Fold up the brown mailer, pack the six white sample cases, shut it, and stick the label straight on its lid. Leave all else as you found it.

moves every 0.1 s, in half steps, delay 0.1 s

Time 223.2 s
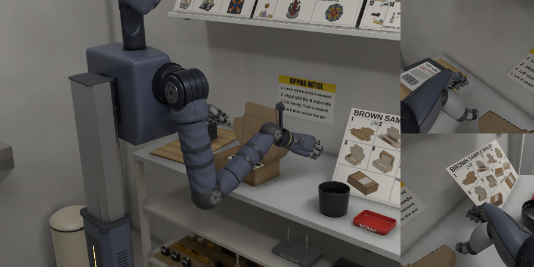C521 R586680691519558580596506473067t515507625i521589625m504588625r487588621l473588610e497682609 L521680770582557503508494401064t515492624i521415625m504412625r487413621l473413610e406657763

R507502506t500504500i500498500m500499500 L509500506t500494500i500503500m500500499
Rt501519498i500490499m500494499 Lt500499500i500501500m500502500
Rt500504500i500497500m500498500 Lt500501500m500503500
Rt500496500i500501500m500501500 Li500499500
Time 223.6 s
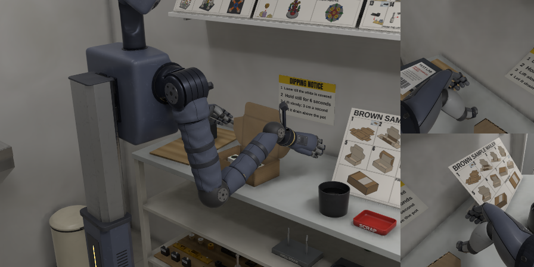C521 R588681694519557580596506473055t515514625i521583625m504584625r487585621l473583611e501682610 L524681772582557503508494401058t515488624i521417626m504414625r487414621l473413609e409658763

hold
Rm500501500
R498500500t500497500i500502500m500501500
R498500501i500501500e509498490 L500500498
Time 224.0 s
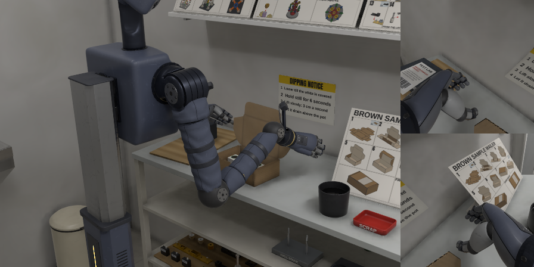C521 R588681694519557580596506473059t515510625i521584625m504584625r487585621l473583611e501682610 L524681772582557503508494401060t515490624i521416626m504415625r487414621l473413609e409658763

R497500503e514496485 L503500497
R497500503e511496486 L503500497
R498500501e508498492 L503500497
Re503500497
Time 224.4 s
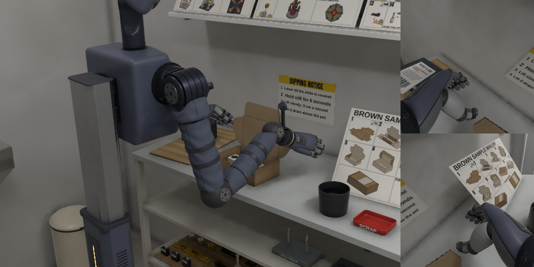C521 R588681695519557580596506473061t515509625i521585625m504585625r487585621l473583611e503681608 L524681772582557503508494401060t515490624i521416626m504415625r487414621l473413609e409658763

L500500500
hold
hold
R494500507 L506500493
R489500512 L509500488
